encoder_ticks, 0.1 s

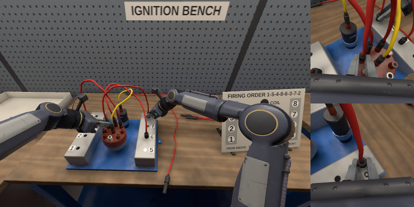R joints -6 41 21 78 -4 39 -44, 593 41 956, 31 59 -74, 89 -46 0, 19. L joints -27 -1 -37 109 25 43 -70, 469 233 1012, 55 -47 -69, -64 -77 1, 14. Torso joints 405. Base. Camera 57 1 1434, 80 1 -60, 1 -100 0
1978,2512,2285,2938,1997,2496,1550,19,1745,2034,1627,3284,2333,2540,1246,14,405,0,0,2048

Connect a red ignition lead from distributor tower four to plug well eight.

1977,2521,2280,2941,1992,2493,1550,0,1745,2044,1626,3287,2331,2539,1247,0,404,0,0,2048
